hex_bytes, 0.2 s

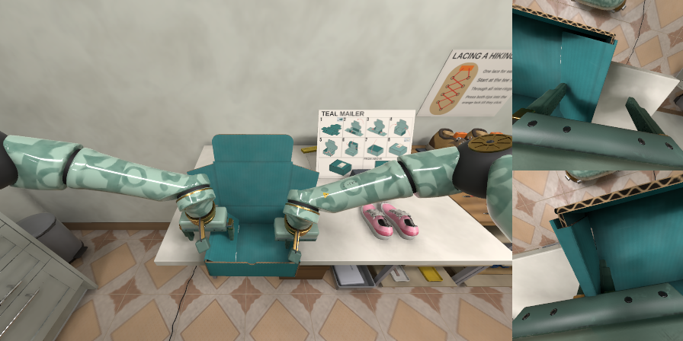R 105 525 305, 0 99 14, -100 0 0, 9. L -132 485 308, 1 99 13, -100 1 -1, 109. Base. Head 0 38. Camera 1395, 0 61 79, 100 0 0

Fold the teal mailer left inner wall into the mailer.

800800800800800800FFF80A7E588780380180F03D800800800800800
